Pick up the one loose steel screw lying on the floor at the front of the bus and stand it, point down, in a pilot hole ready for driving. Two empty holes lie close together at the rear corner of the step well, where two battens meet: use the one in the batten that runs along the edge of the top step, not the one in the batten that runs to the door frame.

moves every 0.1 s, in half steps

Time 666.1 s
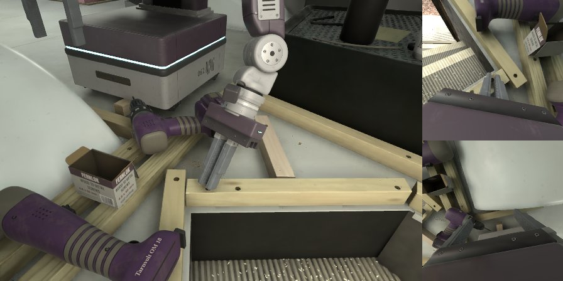C536 R420546404500600500411500545110e412438452 L501598346463585462427500569010e515484399

L500504498500500500520
hold
hold
hold
L502502500
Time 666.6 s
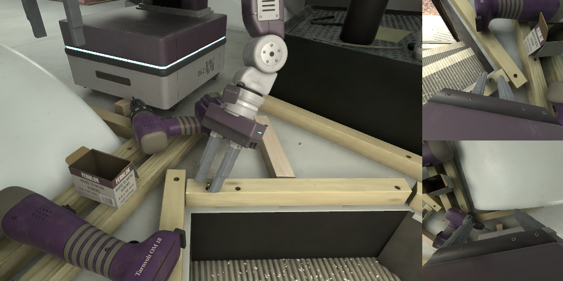C536 R420546404500600500411500545110e412438452 L501598346464585462427500569030e515485399

L504498501
L505492505
L510476510
L515458513
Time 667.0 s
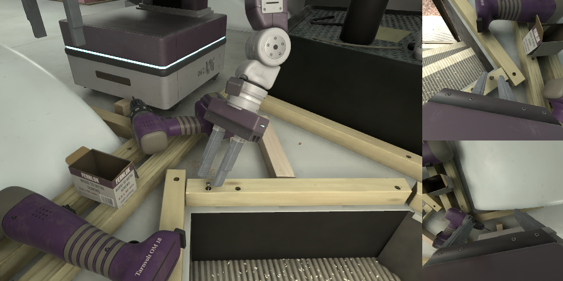C536 R420546404500600500411500545110e412438452 L503594348464585461427500569030e516481399

L518440514
L516430517
L514430515
L509438512
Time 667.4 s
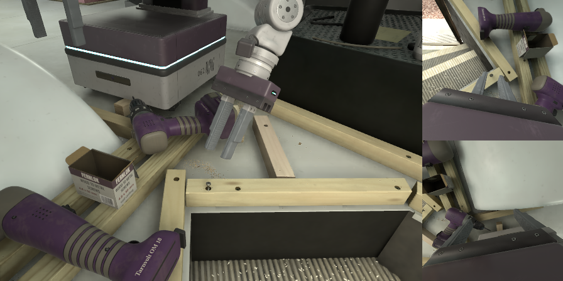C536 R420546404500600500411500545110e412438452 L506579351464585461427500568030e518467402

L506454507
L505470503
L502484502
hold
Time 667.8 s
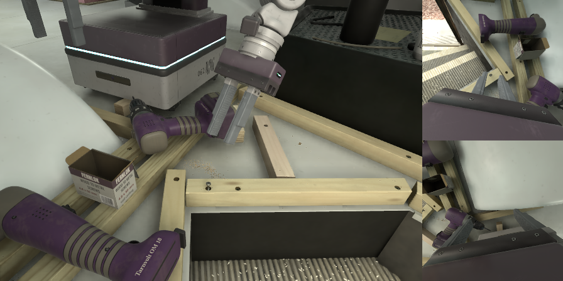C536 R420546404500600500411500545110e412438452 L507573352464585461427500569030e518460404

hold
hold
hold
hold
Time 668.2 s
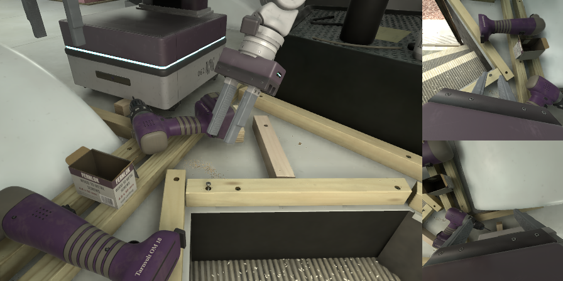C536 R420546404500600500411500545110e412438452 L507573352463585462427500569030e518460404

hold
hold
hold
hold
